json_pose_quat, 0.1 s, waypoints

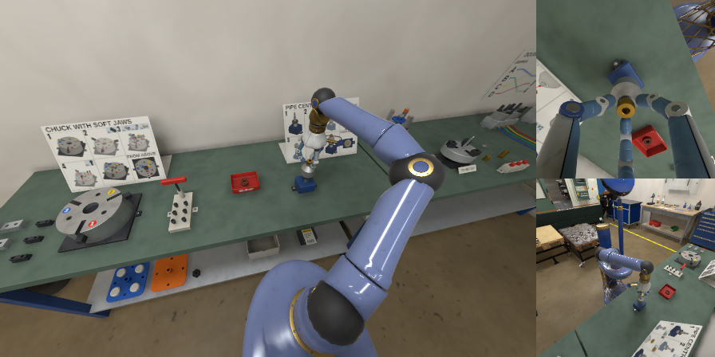R 562 -82 171, 0 -1 -100, -53 85 -1, 35, tips 0 -25 147, 22 13 147, -22 13 147. Base. Head -5 47. Camera 19 144 666, 68 -6 -73, -9 -100 0
{"arm": {"position": [0.562, -0.082, 0.171], "rotation": [0.001, -0.273, 0.962, -0.004], "gripper": 0.035, "thumb": [0.000, -0.025, 0.147], "index": [0.022, 0.013, 0.147], "middle": [-0.022, 0.013, 0.147]}, "base": [0.000, 0.000, 0.000], "head": [-0.092, 0.822]}

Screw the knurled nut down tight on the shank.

{"arm": {"position": [0.562, -0.082, 0.170], "rotation": [0.001, -0.498, 0.867, -0.002], "index": [0.022, 0.012, 0.147]}, "head": [-0.097, 0.821]}
